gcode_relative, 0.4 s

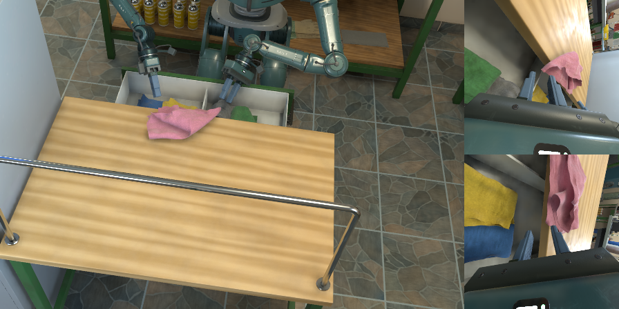R 427 -280 822, 67 33 -67, 60 30 74, 36. L 403 -36 824, 76 -31 -58, 24 -70 68, 26. Base. Camera 1728 38 2210, -61 -1 -79, -11 99 7

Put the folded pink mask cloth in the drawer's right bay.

T1 G91 G1 X5.7 Y2.5 Z-6.1 A0.0 B0.0 C-1.6 S36.4
T2 G91 G1 X3.3 Y-5.8 Z-6.4 A9.2 B-5.5 C-3.2 S25.9
